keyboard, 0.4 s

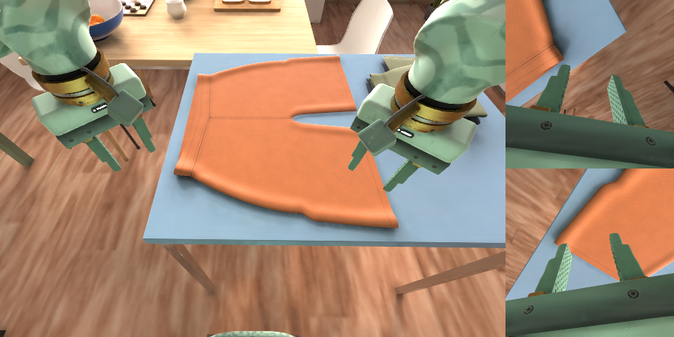R 182 300 204, -1 100 1, -76 -1 65, 47. L -190 293 235, 1 100 1, -77 1 -64, 47. Base. Head 0 55. Camera 473, 0 82 57, 100 0 0

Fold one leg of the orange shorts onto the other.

R> d22 f31 s1 e14 L> d8 f32 w24 q14
